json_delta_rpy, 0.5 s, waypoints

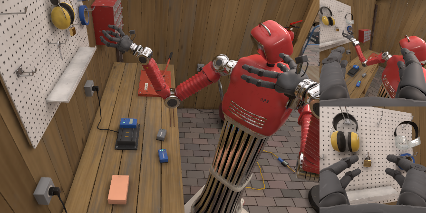R 468 -698 811, 49 -75 45, -83 -55 0, 63, tips 18 -39 140, 18 39 140, -18 39 140, -18 -39 140. L 373 91 910, -37 -93 -7, -93 36 11, 126, tips 18 74 147, 18 -74 147, -18 -74 147, -18 74 147. Camera 1105 326 1274, -56 -54 -63, -71 70 4

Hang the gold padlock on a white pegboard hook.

{"right": {"position": {"x": -4.5, "y": 4.9, "z": -0.5}, "rotation": {"roll": -0.1, "pitch": -0.1, "yaw": -0.1}, "grip": 0.49, "index": {"index_x": 0.0, "index_y": -0.4, "index_z": 0.1}, "middle": {"middle_x": 0.0, "middle_y": 0.3, "middle_z": 0.0}, "ring": {"ring_x": 0.0, "ring_y": 0.1, "ring_z": -0.1}}, "left": {"position": {"x": 0.8, "y": 0.2, "z": -0.2}}}
